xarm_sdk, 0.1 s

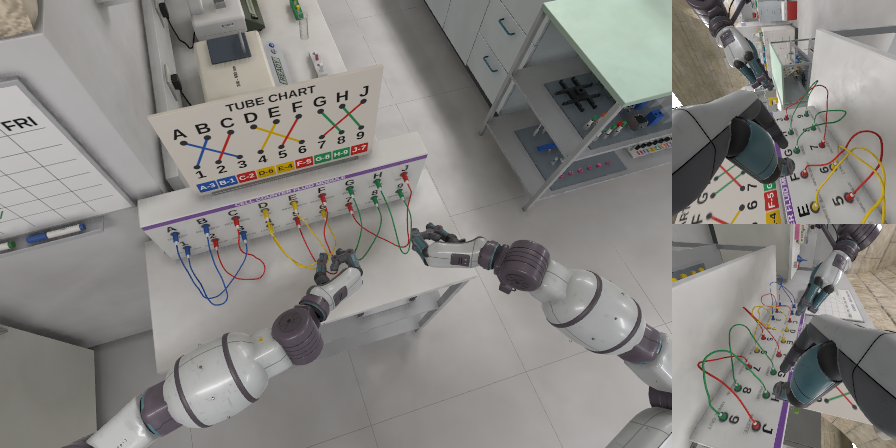R 768 -288 1100, 87 4 -49, -1 100 5, 7, tips 21 38 153, 23 78 155, 8 54 93. L 768 -48 1100, 88 -3 -48, 0 100 -6, 8, tips 21 -38 153, 23 -78 155, 9 -54 93. Base. Camera 427 47 2002, 42 -13 -90, -29 -96 0
right.set_servo_cartesian([768.2, -288.3, 1099.7, 174.1, 60.3, 175.7])
right.set_gripper_position(51)
right.move_thumb(21.1, 38.4, 153.1)
right.move_index(23.4, 78.0, 154.7)
right.move_middle(8.1, 53.8, 92.6)
left.set_servo_cartesian([768.1, -48.2, 1100.1, -173.3, 61.2, -174.3])
left.set_gripper_position(56)
left.move_thumb(21.2, -37.9, 153.3)
left.move_index(23.5, -78.1, 154.9)
left.move_middle(8.8, -54.0, 92.8)
base.move(0.0, 0.0, 0.0)

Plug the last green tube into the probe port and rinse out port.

right.set_servo_cartesian([754.8, -275.5, 1101.2, 174.5, 59.9, 176.1])
right.set_gripper_position(52)
right.move_thumb(21.1, 37.7, 153.8)
right.move_index(23.1, 78.4, 154.6)
right.move_middle(8.0, 53.9, 92.8)
left.set_servo_cartesian([755.0, -23.6, 1100.5, -173.9, 59.4, -174.8])
left.set_gripper_position(57)
left.move_thumb(21.1, -37.4, 153.2)
left.move_index(23.4, -78.3, 154.9)
left.move_middle(8.8, -54.1, 92.1)
base.move(-0.1, 0.0, 0.0)
